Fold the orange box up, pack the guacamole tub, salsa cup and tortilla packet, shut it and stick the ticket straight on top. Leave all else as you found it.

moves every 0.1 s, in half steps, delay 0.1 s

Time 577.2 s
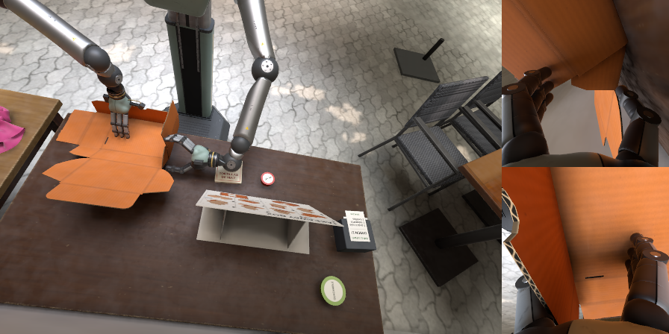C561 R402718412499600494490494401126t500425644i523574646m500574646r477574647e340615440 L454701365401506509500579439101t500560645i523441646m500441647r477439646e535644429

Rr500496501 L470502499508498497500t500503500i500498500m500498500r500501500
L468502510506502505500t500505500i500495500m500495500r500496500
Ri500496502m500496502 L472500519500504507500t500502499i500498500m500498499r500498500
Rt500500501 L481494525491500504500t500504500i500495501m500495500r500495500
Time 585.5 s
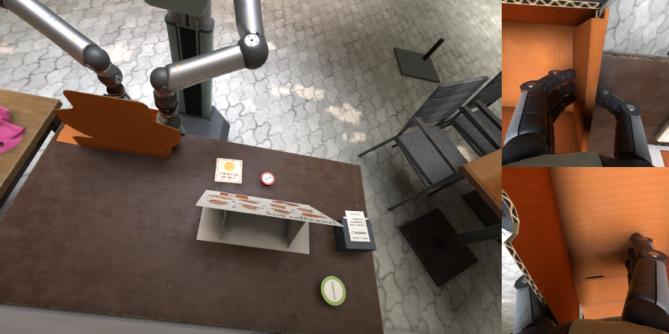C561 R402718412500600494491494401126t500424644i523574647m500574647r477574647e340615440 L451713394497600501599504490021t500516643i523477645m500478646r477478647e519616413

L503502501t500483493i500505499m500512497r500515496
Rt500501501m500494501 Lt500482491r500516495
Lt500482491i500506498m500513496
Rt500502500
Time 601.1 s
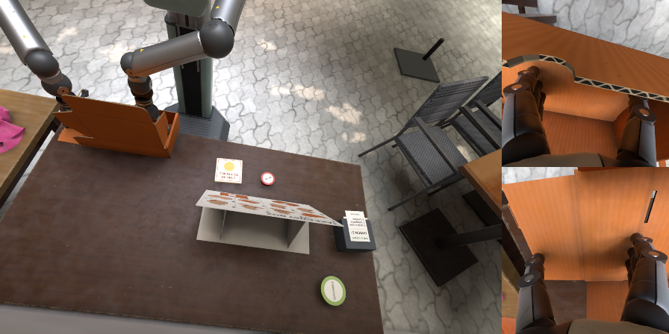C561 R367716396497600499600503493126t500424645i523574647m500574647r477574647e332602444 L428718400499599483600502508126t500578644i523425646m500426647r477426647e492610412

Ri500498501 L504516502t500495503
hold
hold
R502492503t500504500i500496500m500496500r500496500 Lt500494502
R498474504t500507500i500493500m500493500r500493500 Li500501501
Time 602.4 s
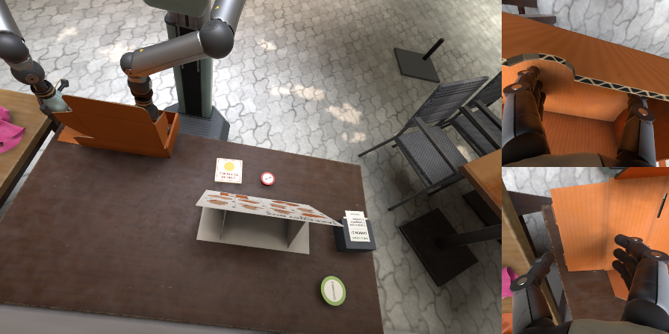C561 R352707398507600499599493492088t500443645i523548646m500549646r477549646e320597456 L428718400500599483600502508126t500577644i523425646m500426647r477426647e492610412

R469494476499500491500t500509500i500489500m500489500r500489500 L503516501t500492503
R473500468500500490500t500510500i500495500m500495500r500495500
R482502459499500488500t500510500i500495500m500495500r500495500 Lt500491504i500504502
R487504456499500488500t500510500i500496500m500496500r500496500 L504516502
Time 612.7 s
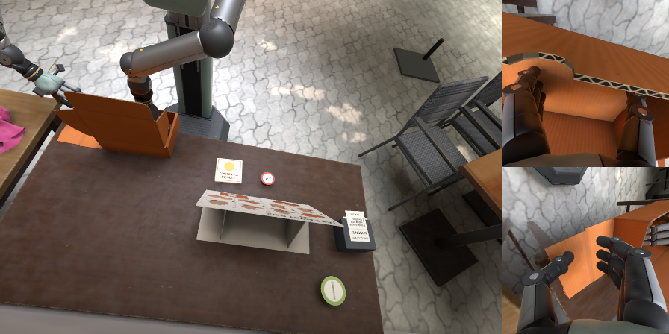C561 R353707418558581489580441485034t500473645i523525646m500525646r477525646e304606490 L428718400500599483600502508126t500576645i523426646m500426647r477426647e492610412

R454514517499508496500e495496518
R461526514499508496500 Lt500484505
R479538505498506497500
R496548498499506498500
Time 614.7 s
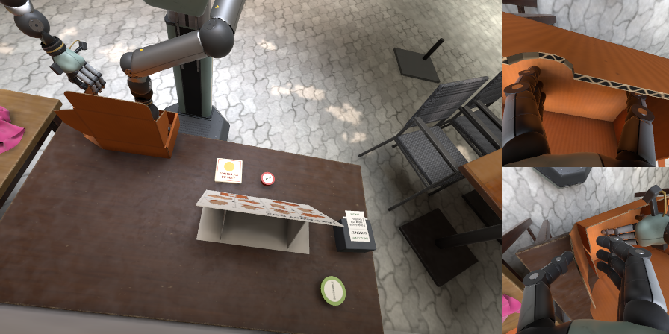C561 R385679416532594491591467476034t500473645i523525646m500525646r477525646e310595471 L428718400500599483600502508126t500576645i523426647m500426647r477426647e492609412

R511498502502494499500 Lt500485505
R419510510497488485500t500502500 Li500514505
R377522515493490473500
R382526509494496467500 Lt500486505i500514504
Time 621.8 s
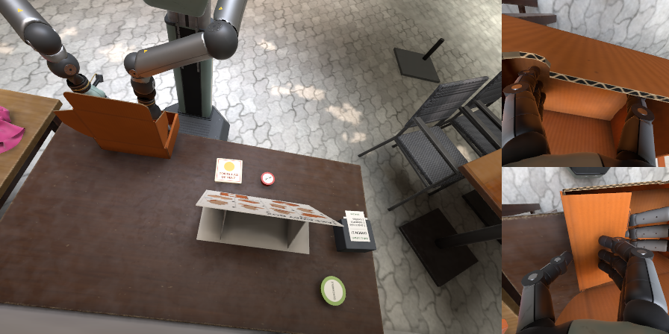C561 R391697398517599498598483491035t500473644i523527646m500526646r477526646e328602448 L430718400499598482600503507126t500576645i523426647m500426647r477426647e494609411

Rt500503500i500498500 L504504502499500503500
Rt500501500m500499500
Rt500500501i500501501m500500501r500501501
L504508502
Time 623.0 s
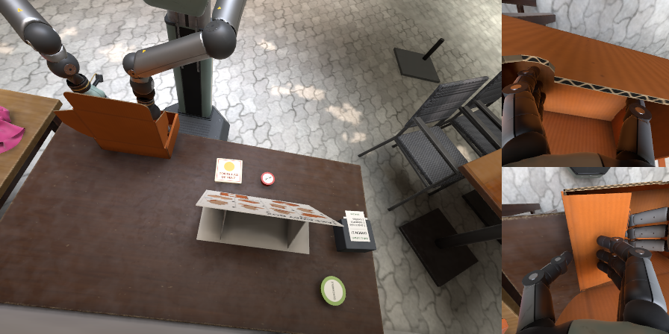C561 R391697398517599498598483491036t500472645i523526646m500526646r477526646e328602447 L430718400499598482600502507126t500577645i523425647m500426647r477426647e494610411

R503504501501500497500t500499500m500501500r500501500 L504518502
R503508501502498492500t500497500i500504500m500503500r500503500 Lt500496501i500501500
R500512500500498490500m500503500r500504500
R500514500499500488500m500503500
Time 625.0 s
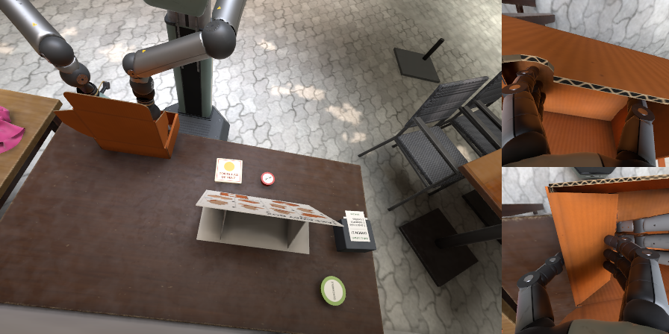C561 R393705398512599499599488492056t500462645i523536647m500536647r477536647e334606443 L430718400500598482600502507126t500577644i523425646m500426647r477426647e493610411

R498526501 Li500505502
R497520502501500504500t500506499i500497500m500496500r500496500
R495518503i500497500m500496500 Li500506503
R494516502501500502500t500505500i500496500r500496500 Lt500490504
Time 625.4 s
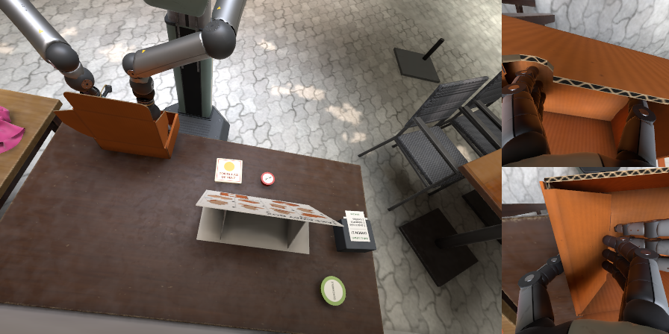C561 R392710398508600500599492491048t500467644i523533646m500533647r477533647e336608442 L430718400500598482600502507126t500577644i523425645m500426647r477426647e493610411

R494512502502500503500m500496500e508498494
R496508501t500505500i500497500r500496500
R496504501499500503500i500497500m500496500 Li500507503
R494504502t500504499i500496499m500496499r500496499
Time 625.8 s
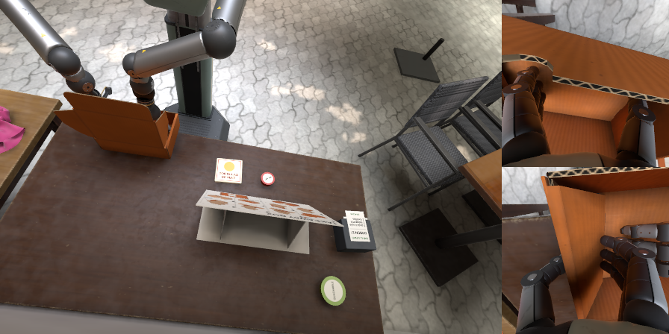C561 R391712398506600500599494491041t500471644i523530647m500530647r477530647e337608441 L430718400500598482600502507126t500577644i523425646m500426647r477426647e493610411

R494504502t500504499m500496499r500496499 Lt500489505
R494502502499500503500i500497500 Li500508503
R494500502i500497500m500496500r500496500
R496498501t500502500i500497500 L504516502t500489504
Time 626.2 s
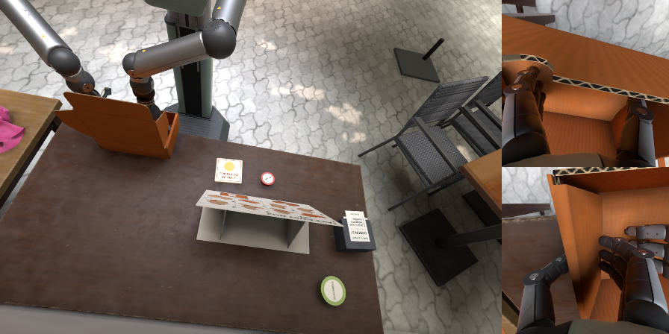C561 R390712398505600500600495492035t500475644i523528646m500528646r477528646e336608441 L430718400500598482600502507126t500576645i523425646m500426647r477426647e493610411

R496498501501500502500t500502500i500497500m500496500r500496500 Li500508503
R494496502t500503499i500496499m500496499r500496499
R494496502499500503500t500504499i500496499m500495499r500495499 Li500509503
R496498501t500505499i500495499m500495499r500495499
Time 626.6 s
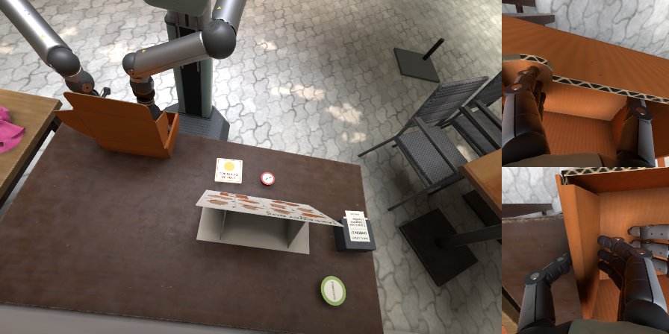C561 R388712398504600500600496492031t500477643i523526646m500526646r477526646e336608441 L430718400500598482600502507126t500576645i523425646m500426647r477426647e493610411

R497498499t500505499m500494499r500495499
Rt500505499i500494499m500494499r500494499
Rt500505499i500494499m500493499r500493499
Rt500505499i500493499m500493499r500493499 Li500510504
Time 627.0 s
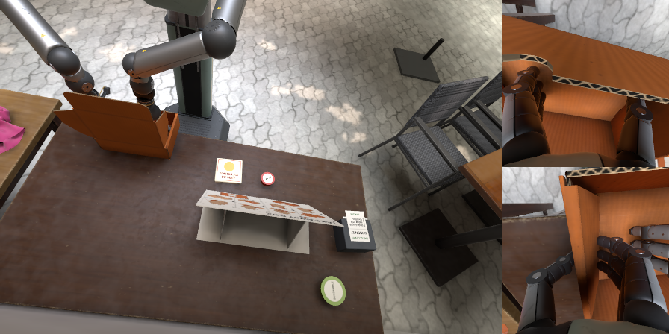C561 R388712398503600500600497492024t500482642i523524646m500524646r477524646e336608441 L430718400500598482600502507126t500576645i523425646m500426647r477426647e493610411

Rt500506499i500493499m500492499r500492499
Rt500507498i500492498m500492498r500492498
Rt500508497i500492498m500491498r500491498 Lt500489503
Rt500509497i500491498m500490498r500490498
Rt500510497 Li500511503
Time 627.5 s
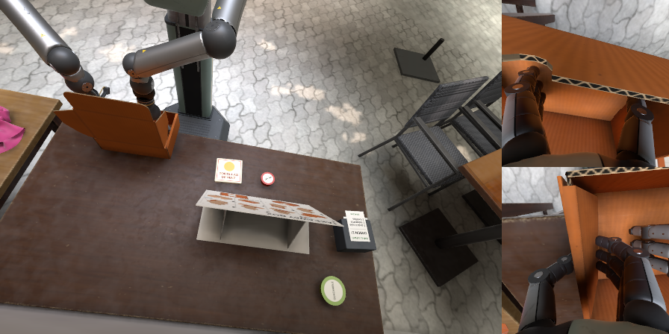C561 R388712398504600500600496492021t500483643i523522646m500523647r477522647e336608441 L430718400500598482600502507126t500576644i523425646m500426647r477426647e494610411

R496500501t500511496i500491498m500490497r500490497
Ri500490498m500489497r500490497 Lt500488504
Rt500512495i500490497r500489497
Rt500513495i500489497
R496498501 Lt500488505
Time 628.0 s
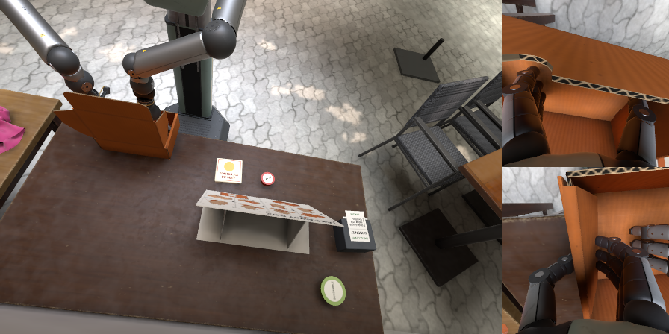C561 R388712398504600500600496492021t500484643i523522647m500522647r477522647e336608442 L430718400500598482600502507126t500576644i523425646m500426647r477426647e493610411

R496494501t500514493m500488496r500488496 Li500512504
Lt500487505
Rt500517493i500486496m500485496r500486496
hold
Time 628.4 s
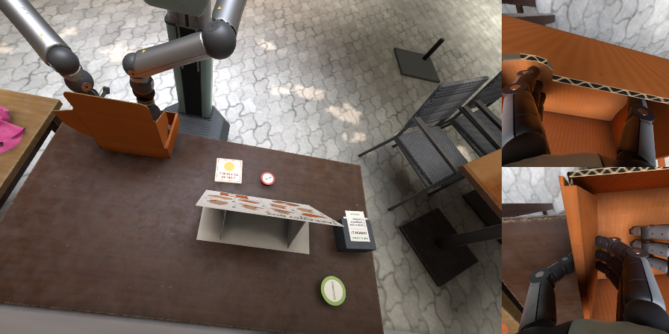C561 R388712398504600500600496492019t500485643i523522647m500522647r477522646e336608442 L430718400500598482600502507126t500576645i523425646m500426647r477426647e494610411

Rt500518492i500486496m500486496r500486496
Rt500519491i500487496m500486496r500486496 Li500512505
hold
Rt500519491i500489496m500488496r500488496
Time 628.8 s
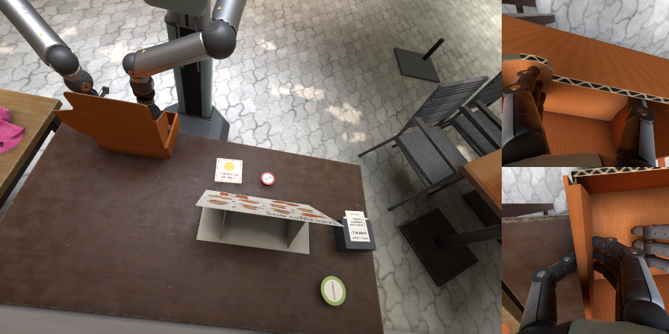C561 R387712398503600500600497491010t500488642i523516646m500516646r477516646e336608442 L430718400499598482600502507126t500576645i523425646m500426647r477426647e494610411

Li500512504
Rt500517491i500492498m500492497 Lt500486505
Rm500491497r500492497
R507506500t500518491
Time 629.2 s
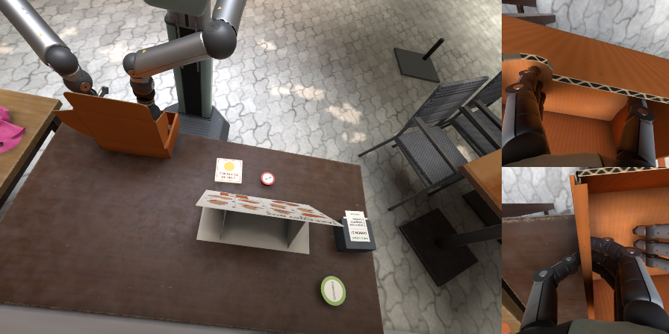C561 R387712398503600500600497491004t500490642i523512645m500512645r477512645e336607442 L430718400499598482600502507126t500576645i523426647m500426647r477426647e494610411

R507518500
R506524501r500491498
R506524501t500517492i500491497m500490497r500490497
R506524501 Lt500486505i500512503
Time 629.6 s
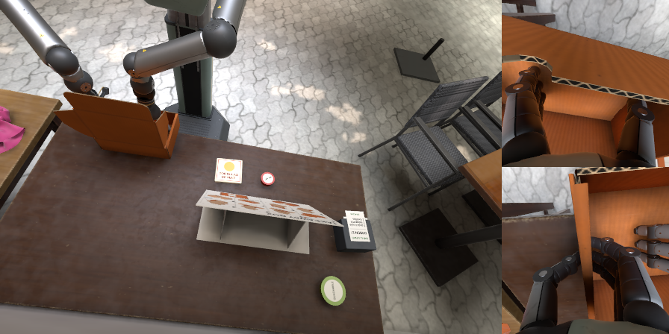C561 R387713398503600499600497491003t500491641i523512645m500512645r477512645e336608442 L430718400499598482600502507126t500576645i523426647m500426647r477426647e494610411

R506526501 L502518503
Lt500485505
hold
L502518503
hold
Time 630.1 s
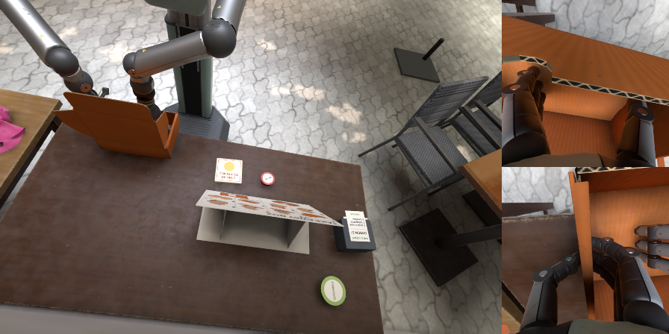C561 R387713398503600499600497491003t500491641i523512645m500512645r477512645e336609442 L430718400500598482600502507126t500576645i523426646m500426647r477426647e494610411

R502500499t500513494i500492497m500492497r500492497
R503500501t500505498i500497499m500497499r500497499
R506504501t500500499i500500499m500500499r500500499
R505492504i500501500r500501500 Li500513505
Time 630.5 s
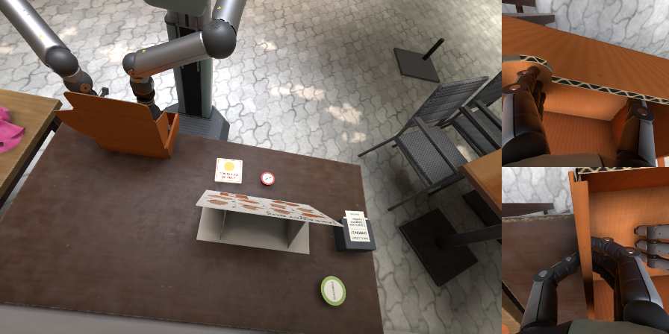C561 R387713398503600500600497491005t500489642i523513645m500513646r477513645e336608442 L430718400500598482600502507126t500576645i523426646m500426647r477426647e494610411

R504478502t500500499m500501500 L504516502
R506450501t500500499i500501500m500501500r500501500
R503426501t500499499i500503500m500503500r500503500
R503420501t500495500i500505500m500506500r500505500e492454503
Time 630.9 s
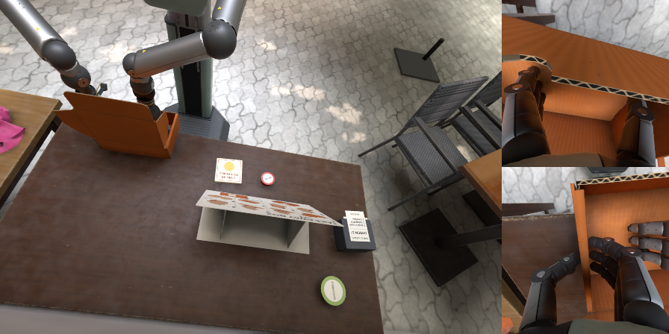C561 R387703398503600500600497492010t500487642i523514645m500514645r477514645e334604443 L430718400499598483600502507126t500576645i523426647m500426647r477426647e494610411

R501428502502500499500t500495502i500503501m500503501r500503501e497442499 Lt500485505e506512501
R487440509504506492500t500491502i500505501m500505501r500505501e478450518
R471448518507512483500t500490502i500508501m500508501r500508501
R460450520513516469500t500488502i500511501m500511501r500511501 Li500513504
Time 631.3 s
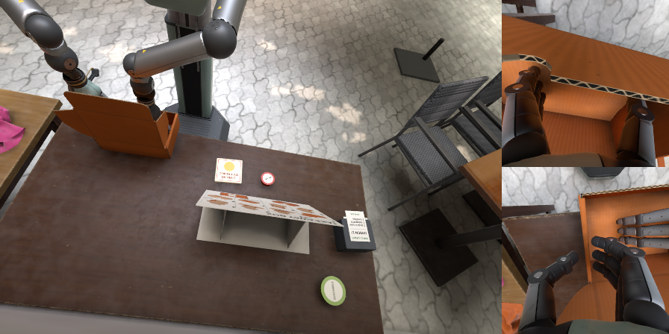C561 R384689400510600502599491487024t500479644i523520646m500521646r477520646e328594448 L430718400499598482600502507126t500576645i523426647m500426647r477426647e493609411

R459448514516522460500t500487501i500512500m500512500r500512500
R462446502518526456500t500487501i500512500m500512500r500512500
R469446490518526456500m500508500
R475446478518524456500
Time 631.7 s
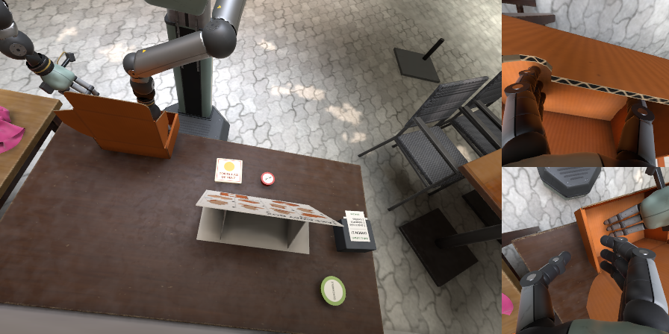C561 R376677401541591509587464467051t500465645i523534647m500534647r477534647e317595460 L430718400499598482600502507126t500576645i523426647m500426647r477426647e494609411

R478446471517524454500
R480448470515526455500
R481448469517526457500
R483448468518526456500
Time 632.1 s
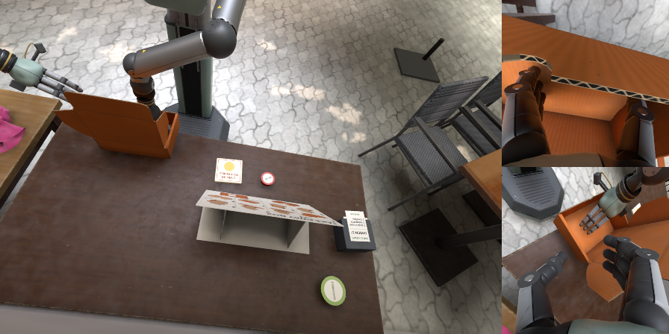C561 R372665395571570508563443447054t500463645i523535646m500535647r477535646e315597463 L430718400499598482600502507126t500576645i523426647m500426647r477426647e494609411

R485450467517526454500
R489454464517526454500 Li500512503
R497462456517526457500
R510476447517526457500
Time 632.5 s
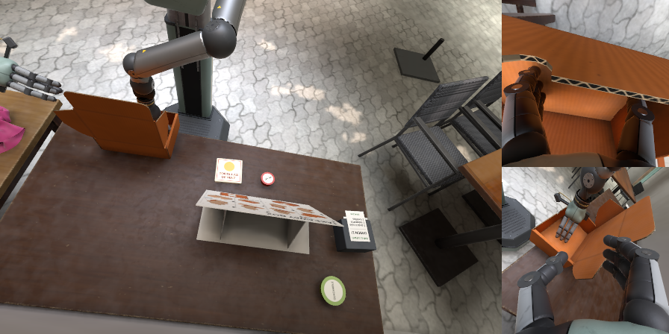C561 R369654386591542500530435430055t500463645i523535646m500535647r477536646e316602462 L430718400499598482600502507126t500576645i523426646m500426647r477426647e494609411

R523492445515524455500e517566486 L502516503
R535504449513520462500e519572489
R545508457511516473500e524568489 Li500512504
R554510470505510487500
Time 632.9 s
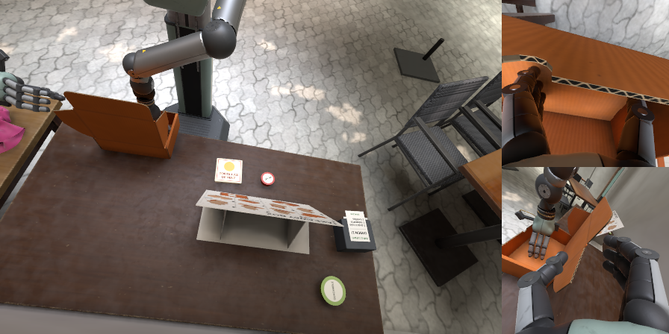C561 R376653375598517489501439421055t500463645i523536646m500535647r477536646e320616459 L430718400500598482600502507126t500576645i523426646m500426647r477426647e494609411

R564514483501504494500
R575512489
R576512491
R551506494485500503500
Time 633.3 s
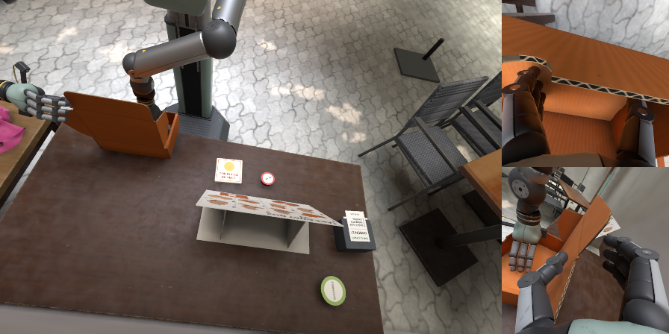C561 R390656371598514488499439421055t500463645i523536646m500535647r477536646e324625458 L430718400500598482600502507126t500576645i523426646m500426647r477426647e494609411

R522498497469498504500 Li500512505
R504494499462496504500
R502496499463496506500
R504496502463496506500
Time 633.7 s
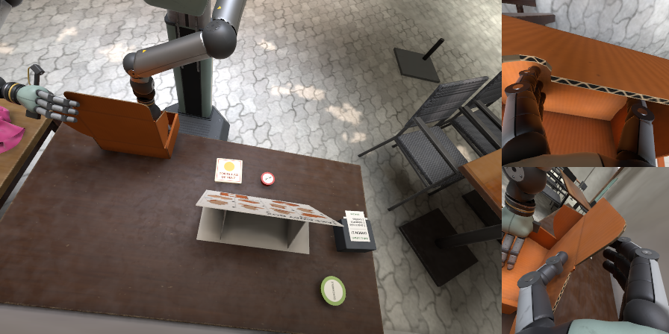C561 R393656371598514486503421439055t500463645i523536646m500535647r477536646e324626459 L430718400499598482600502507126t500576645i523426647m500426647r477426647e494609411

R503494508465498505500
R502496511467500506500
R504496509467500506500
R505498511463500506500 Li500511503
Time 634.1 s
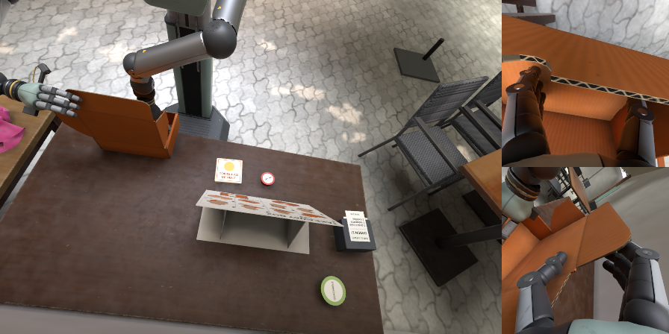C561 R393655372598515484507408460056t500462645i523536647m500535647r477536646e321626463 L430718400499598482600502507126t500576645i523426647m500426647r477426647e494609411

R505500511460500508500
R506500513458500510500i500499500
R506502513458502510500t500501499i500498500
R505506511458504510500
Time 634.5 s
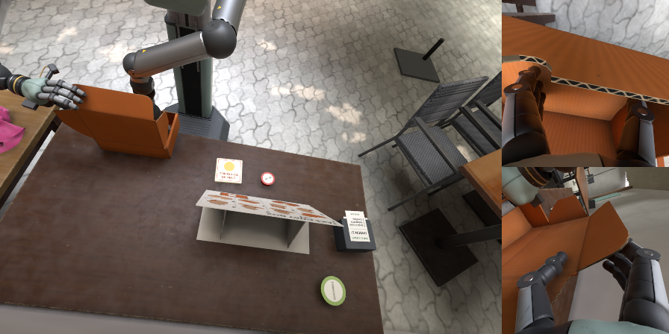C561 R394655375597515479512402487055t500462645i523537646m500535647r477536646e317628470 L430718400499598482600502507126t500576645i523426647m500426647r477426647e494609411

R505510511461504510500
R505512511464504511500i500497500
R505516511464506511500i500496500
R506528513462508512500t500498501i500495500
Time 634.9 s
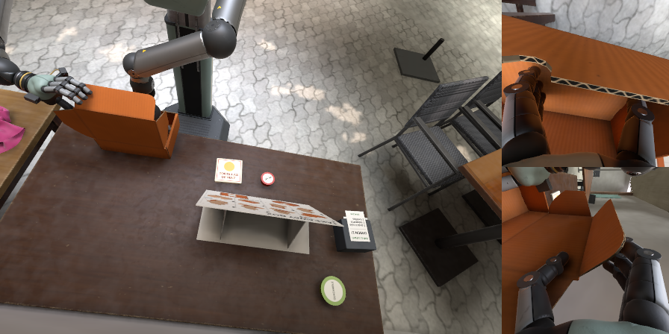C561 R395657378595514471519403513052t500466644i523538646m500535647r477536646e314629477 L430718400499598482600502507126t500576645i523426647m500426647r477426647e494610411

R509540516460512516500t500496501
R511544519455510519500i500494500e488506535
R511544519447506522500t500494501e491502526
R511544519444502524500t500493501i500493500
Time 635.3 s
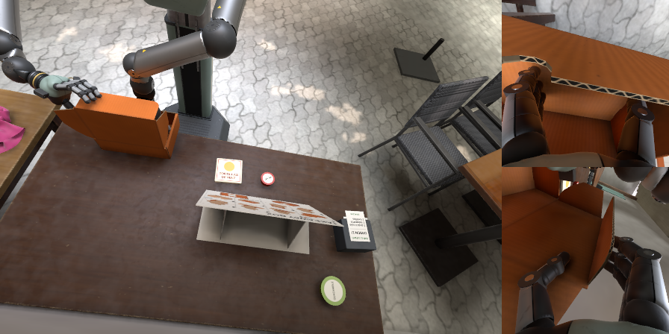C561 R396664381591514460532416543051t500466644i523539647m500535647r477536646e311630484 L430718400499598482600502507126t500576645i523426647m500426647r477426647e494610411

R510540518447502525500t500493501i500492500 Li500510503
R506528513465502517500t500493501i500492500
Rt500495501
Rt500499500i500501500
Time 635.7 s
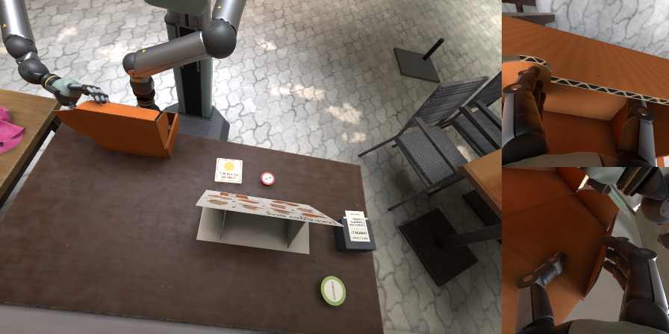C561 R397669384589514456541434562059t500461645i523531647m500538647r477536646e311631487 L430718400500598482600502507126t500576645i523426646m500426647r477426647e494609411

Ri500504500m500497500
R503508501t500501500
R503528498514510493500m500496500
R499548498529518485500
R481530518524514489500i500501500m500495499
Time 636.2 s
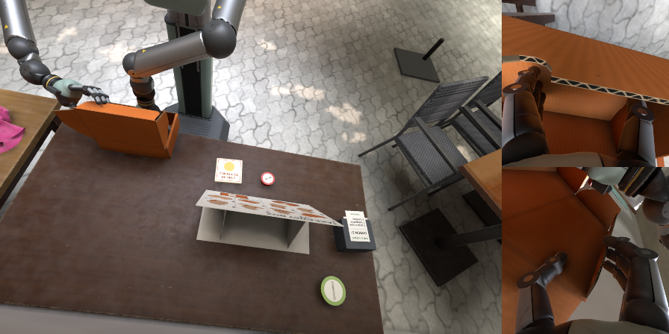C561 R397673384587513453541428556058t500462645i523535647m500538647r477536647e312634488 L430718400500598482600502507126t500575645i523426646m500426647r477426647e494609411

R458500541m500494499 Lt500486505i500510504
R430480543r500497500
R411474532
R412484520m500501501
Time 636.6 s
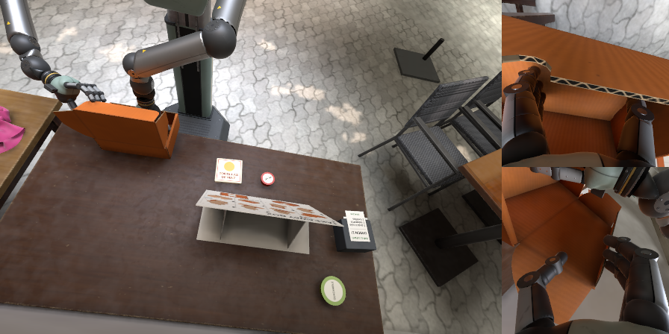C561 R386672391585514450541423549053t500462645i523535647m500533646r477538647e306626498 L430718400500598482600502507126t500575645i523426647m500426647r477426647e494609411

R426496509504500499500t500501500i500498500m500499501r500500499
R442512496519500506500t500505500i500495500m500496500r500502500
R450528488536500514500t500508500i500492500m500492500 Lt500487505i500510503
R453534484544500518500t500511500i500490500m500490500
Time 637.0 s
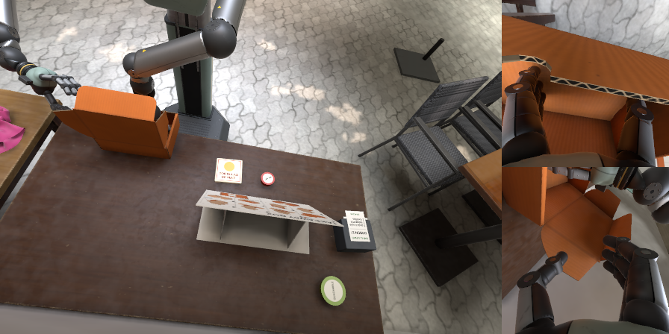C561 R370673392585521451544420541049t500464645i523533647m500531647r477537646e305621499 L430718400499598482600502507126t500575645i523426647m500426647r477426647e494609411

R451534482548500520500t500512500i500489500m500489500
R455534480548498520500t500513500i500488500m500488500
R459532475548498520500t500513500i500488500m500488500
R469522458548500520500t500508500i500494500m500495500 Lt500488504i500509503
